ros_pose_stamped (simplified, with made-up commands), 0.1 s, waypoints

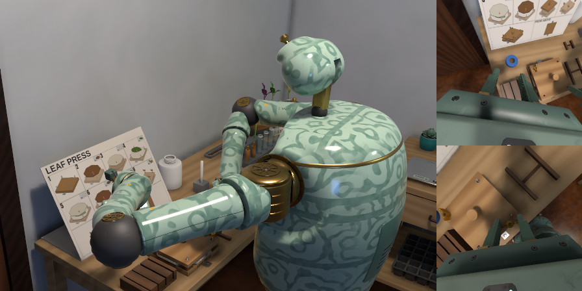R 342 -14 908, 35 -23 -91, -55 -84 -1, 34. L 468 244 1022, 52 -30 -80, -49 -87 0, 42. Base. Camera -338 1020 1759, 50 -76 -42, -83 -56 4
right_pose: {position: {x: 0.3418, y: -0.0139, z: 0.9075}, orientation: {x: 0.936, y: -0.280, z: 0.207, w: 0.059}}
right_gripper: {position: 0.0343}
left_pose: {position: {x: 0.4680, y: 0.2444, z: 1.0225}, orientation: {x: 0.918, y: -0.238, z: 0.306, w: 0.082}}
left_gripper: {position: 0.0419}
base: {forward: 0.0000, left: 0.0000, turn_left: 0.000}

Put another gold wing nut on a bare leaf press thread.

right_pose: {position: {x: 0.3406, y: -0.0127, z: 0.9055}, orientation: {x: 0.935, y: -0.284, z: 0.206, w: 0.060}}
right_gripper: {position: 0.0000}
left_pose: {position: {x: 0.4679, y: 0.2439, z: 1.0227}, orientation: {x: 0.919, y: -0.238, z: 0.305, w: 0.081}}
base: {forward: 0.0007, left: -0.0007, turn_left: 0.000}
